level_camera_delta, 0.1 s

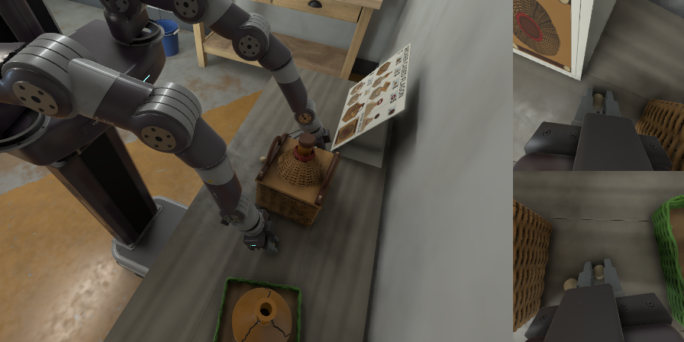R 77 748 292, 47 88 -7, -15 1 -99, 22. L 280 749 632, 47 88 -7, -14 0 -99, 23. Base. Camera 766, 3 80 60, 100 -4 0

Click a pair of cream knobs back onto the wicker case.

R501494501500499500478 L500494500500500500477 B500500500
